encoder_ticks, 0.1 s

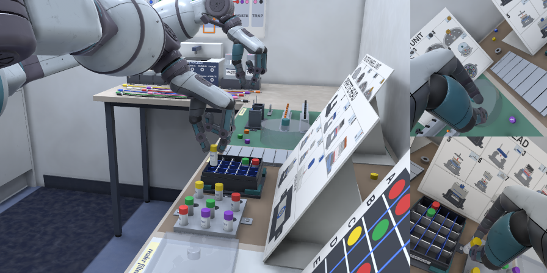R joints 147 2 -100 95 71 -84 98, 714 255 124, 4 -1 -100, 100 -5 4, 3, tips 21 41 153, 24 73 155, 9 55 79. L joints -18 100 70 80 103 -72 -16, 723 675 200, -1 0 -100, -97 25 1, 1, tips 21 -42 153, 24 -73 155, 9 -55 93. Torso joints 282. Camera 906 -564 407, -24 92 -30, 97 25 0
3724,2076,914,3133,2854,1095,3161,3,21,41,153,24,73,155,9,55,79,1844,3180,2850,2953,3221,1233,1862,1,21,-42,153,24,-73,155,9,-55,93,282

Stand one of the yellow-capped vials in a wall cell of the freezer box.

3694,2009,938,3040,2830,1083,3129,0,23,54,149,26,61,151,9,55,79,1843,3181,2850,2952,3222,1233,1862,1,21,-42,153,24,-73,155,9,-55,93,281
